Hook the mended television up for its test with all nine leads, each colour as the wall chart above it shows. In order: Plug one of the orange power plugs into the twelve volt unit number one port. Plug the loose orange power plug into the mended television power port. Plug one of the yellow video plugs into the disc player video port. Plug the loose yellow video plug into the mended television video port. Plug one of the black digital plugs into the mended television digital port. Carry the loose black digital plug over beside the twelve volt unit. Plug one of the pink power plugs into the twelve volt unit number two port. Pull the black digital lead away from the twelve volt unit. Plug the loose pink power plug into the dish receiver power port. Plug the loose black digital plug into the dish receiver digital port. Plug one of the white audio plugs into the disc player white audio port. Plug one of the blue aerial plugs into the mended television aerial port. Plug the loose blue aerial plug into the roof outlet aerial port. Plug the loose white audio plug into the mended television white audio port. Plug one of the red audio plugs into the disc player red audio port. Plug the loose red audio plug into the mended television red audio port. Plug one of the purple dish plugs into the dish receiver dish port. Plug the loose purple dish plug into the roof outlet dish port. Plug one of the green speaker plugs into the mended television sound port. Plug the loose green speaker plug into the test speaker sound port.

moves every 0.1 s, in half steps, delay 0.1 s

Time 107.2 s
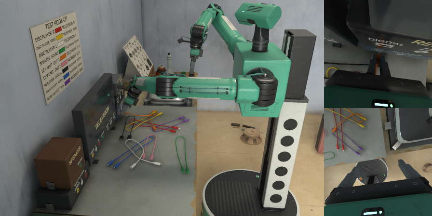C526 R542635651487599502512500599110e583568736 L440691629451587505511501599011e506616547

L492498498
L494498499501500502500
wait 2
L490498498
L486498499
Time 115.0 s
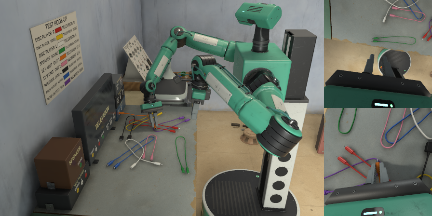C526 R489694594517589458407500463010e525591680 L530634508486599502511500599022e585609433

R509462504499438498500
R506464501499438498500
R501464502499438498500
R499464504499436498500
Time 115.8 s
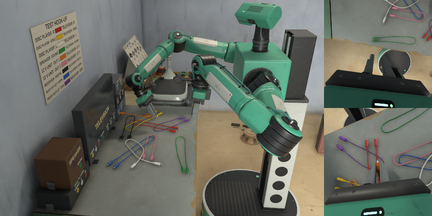C526 R489678595548587487473500404010e521597668 L531634508486599502511500599022e585609433

R479476509500438498500e493508428
R475480508500436498500e497508427
R473484510500436498500e499510428
R473490510502438499500
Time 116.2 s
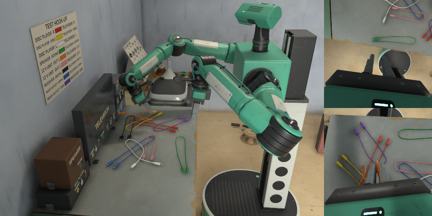C526 R484672597551586510521499402010e520598654 L531634508486599502511500599022e585609433

R471494509502438500500
R470496511502436499500
R470500511502436499500
R471502509502436499500
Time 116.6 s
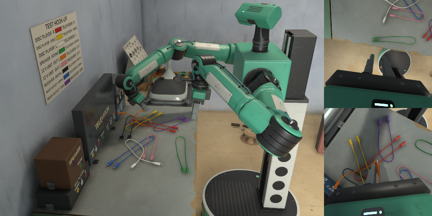C526 R477671599541585534564499423010e521600641 L531634508486599502511500599022e585609433

R469502509502436500500
R467504508502438500500
R468506506502438500500
R468508506502436500500
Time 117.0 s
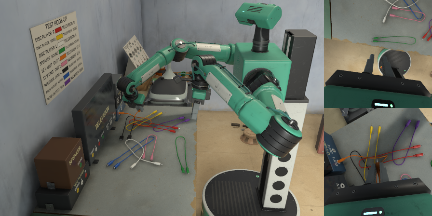C526 R469672600521584551592500462010e522600636 L531634508486599502511500599022e584609433

R467508508504436501500
R469508509504438501500e496500517
R469510507502438500500e493502527
R470512505502438500500e493506535
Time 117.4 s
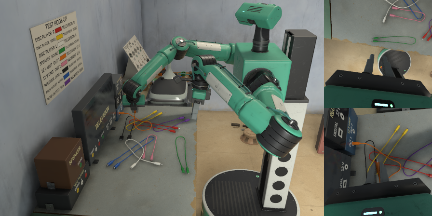C526 R462674602495582557600500509010e522597638 L531634508486599502511500599022e584609433

R470510505503438503500e496502542
R472512505501438502500
R472512505501438502500
R472514505501438502500
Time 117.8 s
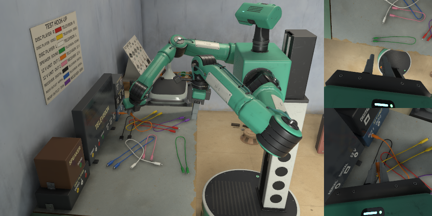C526 R455677602471581551587500550010e521596647 L531634508486599502511500599022e585609433

R472514505501438502500
R472514505501438502500
R472514505501438504500
R474514504501440504500
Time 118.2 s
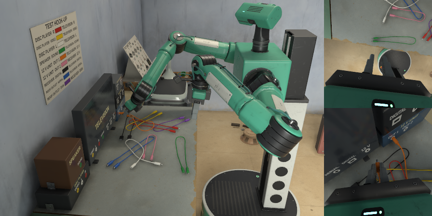C526 R448681603448580530549500587010e521594657 L531634508486599502511500599022e585609433

R481510503501452502500
R487506503500466502500
R494502501500482502500
R500500502
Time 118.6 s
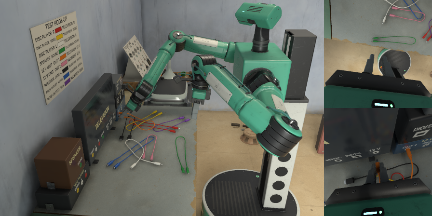C526 R443684604439579508514500599010e522595667 L531634508486599502511500599022e585609433

hold
hold
R491500504499502496500
R480500507498502491500
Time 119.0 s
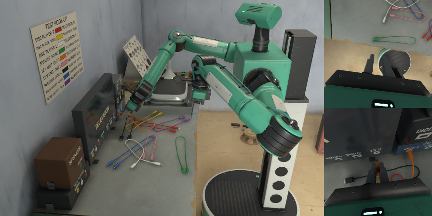C526 R442684604439579507512500599010e522595668 L531634508486599502511500599022e585609433

R480500505498500491500
R486500505
R491498504
R491496504
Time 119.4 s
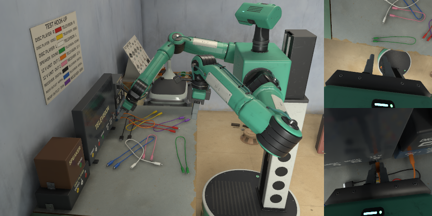C526 R438685605443582507512500599010e521598667 L531634508486599502511500599022e585609433

R491498502
R491498504
R493498502
R495498503
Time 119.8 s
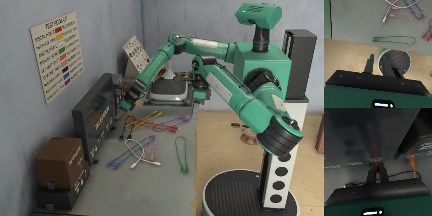C526 R436685605443582507512500599010e521599666 L531634508486599502511500599022e585609433

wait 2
R491498504
R484498504
R481498503
R481498503
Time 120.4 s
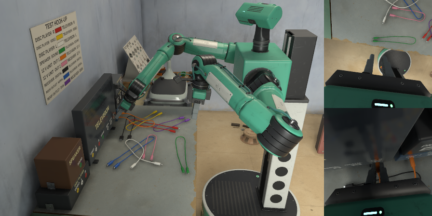C526 R436685605443582507512500599010e521599666 L531634508486599502511500599022e585609433

hold
hold
R489498503
R495498503
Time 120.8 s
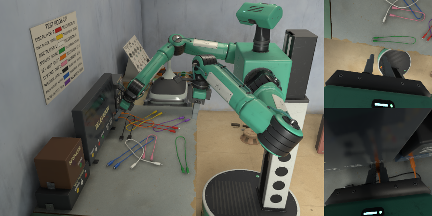C526 R435685605444583507512500599010e521600665 L531634508486599502511500599022e585609433

R500496502
R504496501
hold
hold
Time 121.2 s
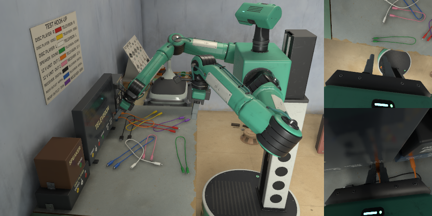C526 R435685605443582507512500599010e521599666 L530634508486599502511500599022e585609433

R504496501500500502512 L497506528500506502500
R506494501 L489516555499516504500
R518478502500500500500 L478526579501530506500
R536462505e509462513 L475530595502542507500
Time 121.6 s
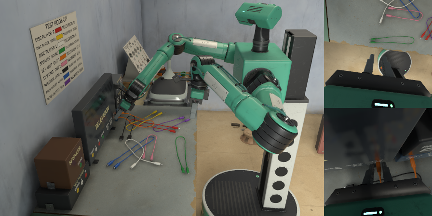C526 R435684605442581507512500599022e521599666 L529636514485599502517500599022e580606434

R560450515499500496500 L475532603502548507500
R580448526498500491500 L477532603504550507500e417458543
R589450532499500489500 L476532605506550508500
R590454535499500487500 L477532603506550508503
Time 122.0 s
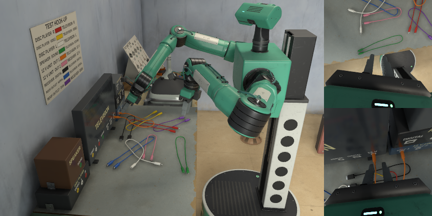C526 R447675608445583506512501599022e525588674 L523643535482598510549500587022e562596442

R589456539499500487500 L477534603506550508500
R591458539499500487500 L475534603508550508500e419492562
R593460540498500485500 L475532603509550506500e422498565
R593460541498500485500 L475532603509548504500e425504570
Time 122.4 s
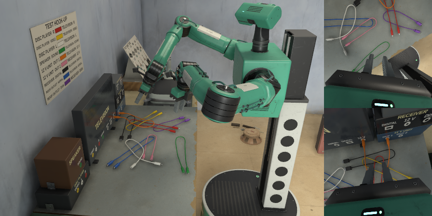C526 R467665615452588505512500599022e532577687 L517651557483596521578500562025e543593455

R593462541499500487500 L475534603509548504500
R593462541499500487500e547468551 L475534603509550504503
R593462541499500485500 L473534600509550504500
R592464543499500485500 L474534599510548502500
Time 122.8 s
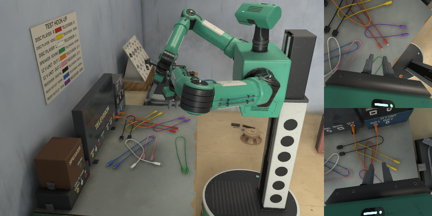C526 R487657624460592504512501599022e543569700 L511659580491594532596500529027e527595471

R592464543499500487500 L474534599510548502500
R592464543499500487500 L474534599510548502500e450540585
R593464541498500485500e561488554 L474536597508548500500e455542590
R593464541498500485500e563492553 L474538597508548500500e459552593
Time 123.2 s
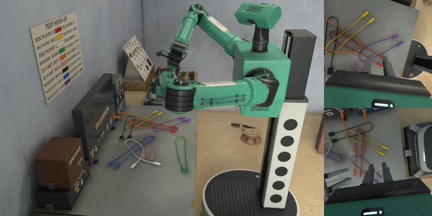C526 R506649634469595503512500599022e555565714 L505667601503592539600500493028e515603489

R592464543499500487500e565498553 L475538595511546499500e466558595
R593466541499500487500e567504554 L475538593509546498500
R593466541499502485500e570508552 L476540591509546498500
R589466540499500485500e569514548 L476540587507544498500
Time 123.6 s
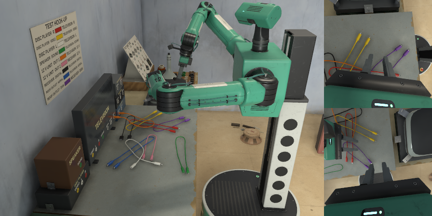C526 R526641643478598502512501599022e571564726 L499675622519589540591499458028e507614510

R571472530499500489500e556514539 L481534567507536498500
R551480521500500492500 L489524545505524497500
R527488507 L495514519502512499500
hold
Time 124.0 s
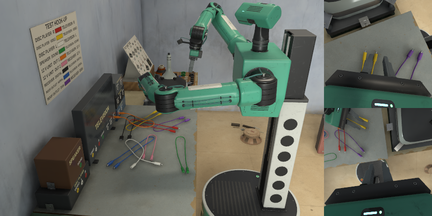C526 R541636651485599501512501599022e583567735 L495683638533587537576499435028e505625529

hold
hold
R502498500
L500498498
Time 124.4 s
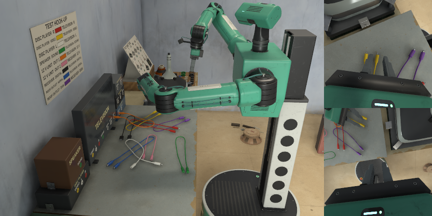C526 R542635651486599501512500599022e584567735 L494684638533587537575500434028e505625531

L500512498
L500536498502504500500
L502550499
L502550499500502500500
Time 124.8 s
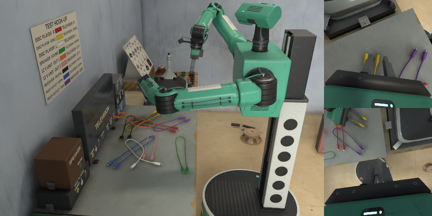C526 R542635651487599501512500599022e584567735 L494688639534587537574500433028e505628531

L503540497e502518509
L503526497
L500512498
hold
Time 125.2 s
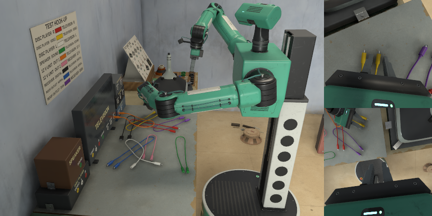C526 R542635651487599501512500599022e584567735 L494697638534587536573500432028e506632532

hold
L500502498500500500472
hold
hold
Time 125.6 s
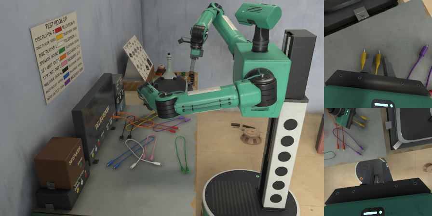C526 R542635651486599501512500599022e584567735 L494697638534587537573500432024e506633532

hold
L502502499
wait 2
L501474496500498500500
L499442496500492500500
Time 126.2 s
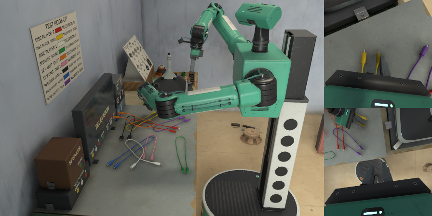C526 R542635651487599501512500599022e584567735 L494697638534587536573500432011e506633532

L492408490500476500500e493444469
L484388482500460500500e495430453
L472380472500450500500e500426442
L463384466500446500500e504424443
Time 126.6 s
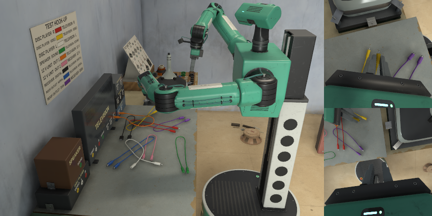C526 R542635651486599501512500599022e584567735 L491676636525587543587500450011e505622525

Re500504500 L458386461500444500500e509422447
L455386458502444500500e515418448
L455388458506442499500e519428449
L454382460511442499500e522428452
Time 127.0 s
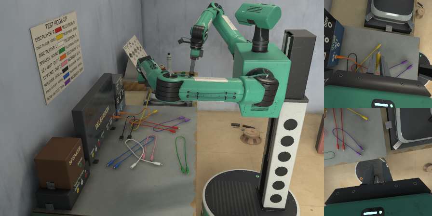C526 R542635651487599501512500599022e584567735 L482651627504586551600501491011e507604513

L458384463514442501500
L466380471517442504500
L479378486523442508500e531426473
L490376500524444510500e534418488
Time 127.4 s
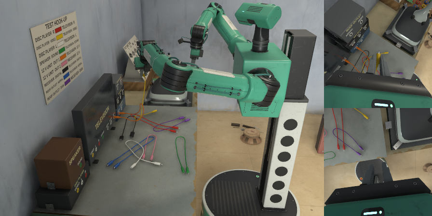C526 R542635651487599501512500599022e584567735 L473625620478579557594501535011e513588502

L500376510525446514500e536414503
L508378518526446519500
L510380519525446523500
L510380517523446524500
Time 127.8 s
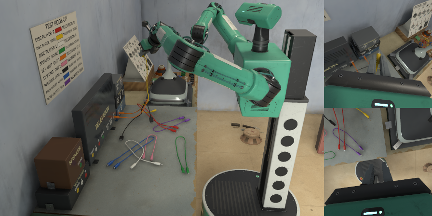C526 R542635651487599501512500599022e584567735 L473599623445563555571501570011e521569502

L509380515520444526500e542416562
L505380514518444527500e547416576
L504378507513444530500e551424585
L505378497509446529500e554434583
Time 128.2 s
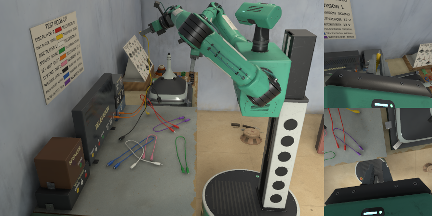C526 R542635651487599501512500599022e584567735 L474572627415542533536500593011e531550514

L504382474506460524500e549450545
L503396447505478520500e539466493
L500430409503490511500e526486438
L498464382e518504401
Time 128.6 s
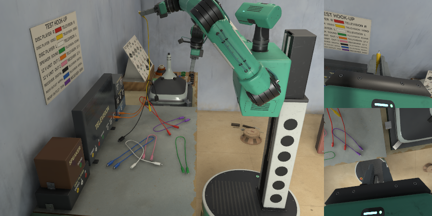C526 R542635651487599501512500599022e584567735 L475548620404525511512500599011e542538523

L499488372e516516386
L503500373e516524385
L504504375e520532385
L502502375e525540389
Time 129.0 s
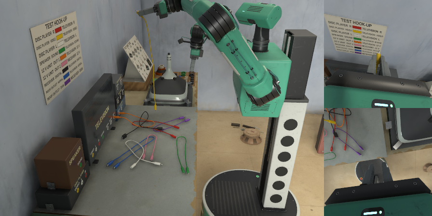C526 R542635651487599501512500599022e584567735 L475546595404525511511499599011e546541499

L501502372e529546392
L501502372e532552395
L500502374e537558400
L502504375e540564407
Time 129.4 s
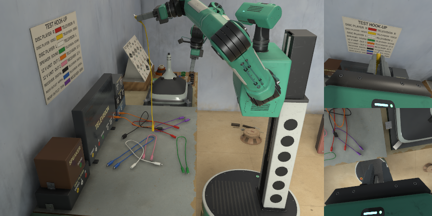C526 R542635651487599501512500599022e584567735 L475547564404525511511500599011e553551474

L502504375e542568412
L502506375e545572418
L502514377e545578427
L501528379499500496500e543580436
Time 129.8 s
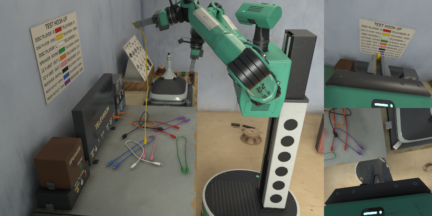C526 R542635651487599501512500599022e584567735 L475549536404525511511500599011e563566454

L502544385498500491500e543580443
L502558391499498487500
L499566397497498487500
L492568397497500487500
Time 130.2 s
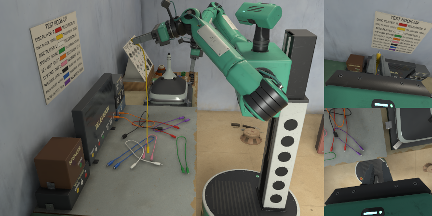C526 R542635650487599501512500599022e584567735 L475559514406531511511499599011e574584441

L477566400499500487500
L459560406499500487500
L441558415497498487500
L428560426497498487500
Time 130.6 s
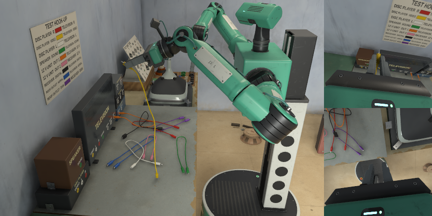C526 R542635650486599501512500599022e584567735 L468575489410541511512500599011e580599435

L428572441498500485500e486494505
L438588450498500483500e486494505
L450600459498498483500e484500504
L459612467497498479500e478500507
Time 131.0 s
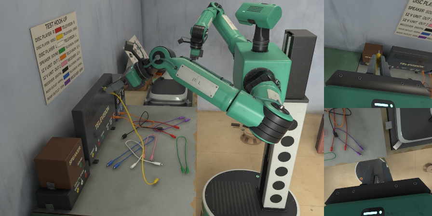C526 R542635650487599501512500599022e584567735 L453593476415552510511500599011e578600436

L467616475498500477500e475500508
L472618481498500477500e475500508
L480620483496500476500e473498510
L483622485496500476500e470498511
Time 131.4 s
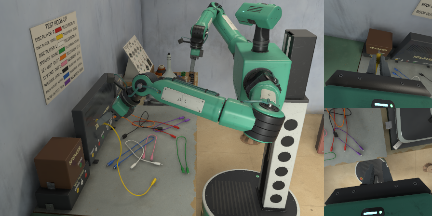C526 R542635650486599502512500599022e584567735 L445620470426567509511499599011e573601437

L484624488498500477500e461498515
L485624492498500477500e456498518
L487622495496500476500e450512521
L485622494496500476500
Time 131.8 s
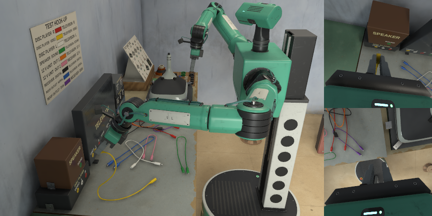C526 R542635650487599502512500599022e584567735 L441648467439579507511500599011e566600440

L482622498498500481500
L480618499499500487500
L471614501498500493500e438520536
L462602503499500498500
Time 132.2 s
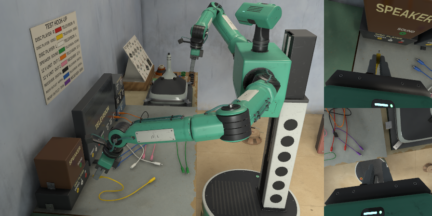C526 R542635650486599502512500599022e584567735 L436676466450587506511499599011e554605445

L464572505
L472546505
L485518502
L498502501
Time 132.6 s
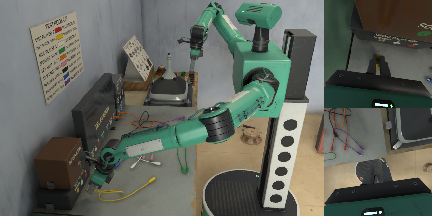C526 R542635650487599502512500599022e584567735 L428691467451587506511500599011e543611452

hold
hold
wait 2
L501496502
L503496505
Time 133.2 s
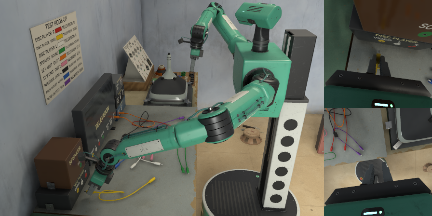C526 R542635650487599502512500599022e584567735 L428691467451587506511500599011e542611453

hold
hold
hold
L487496503
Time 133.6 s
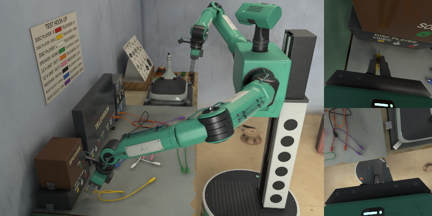C526 R542635650487599502512500599022e584567735 L428691467451587506511500599011e542611453

L474496506
L475496508
L483496504500498502500
L489496503
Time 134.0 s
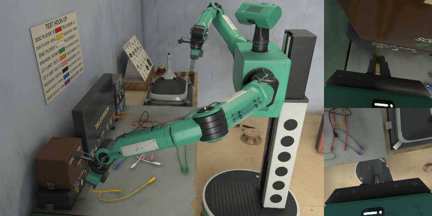C526 R542635651487599502512500599022e584567735 L423691468451587506511500599011e538612456

L491496502
L489496501
L489498503
hold
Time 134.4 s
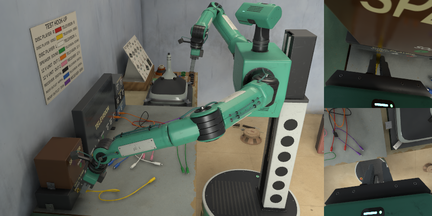C526 R542635651486599501512500599022e584567735 L421691468451587505511500599011e536613458

hold
L496498501
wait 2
L491498502
L485498502
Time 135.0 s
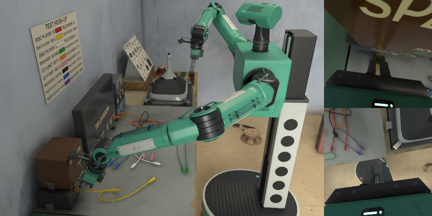C526 R542635651486599501512500599022e584567735 L421691468451587505511500599011e536613458

L481498503
L476498504
L479498503501500504500
Le491500510
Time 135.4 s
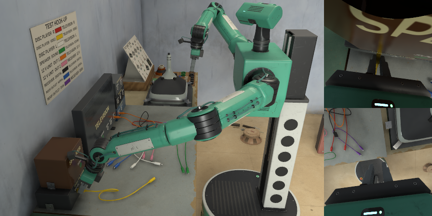C526 R542635651486599501512500599022e584567735 L419691468452588506511500599011e534614460

L491496502
L498496501
L502496500
L506496501
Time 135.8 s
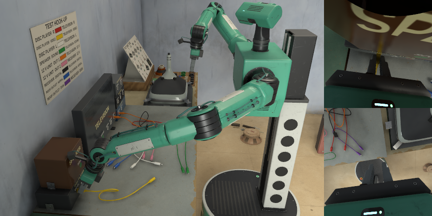C526 R542635651487599502512500599022e584566735 L419691468452587506511500599011e534613460

L506496501
hold
hold
L505496503500500500511
hold
